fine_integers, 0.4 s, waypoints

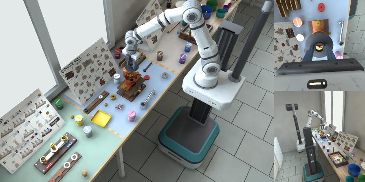R 317 -428 254, 0 0 -100, 0 100 0, 37. Base. Camera 1214 266 1410, -50 -37 -78, -59 81 0
31698,-42818,25355,22,31396,-62,3732,0,0,0

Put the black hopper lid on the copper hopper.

32208,-42828,20628,-115,31394,-71,3277,3,0,0
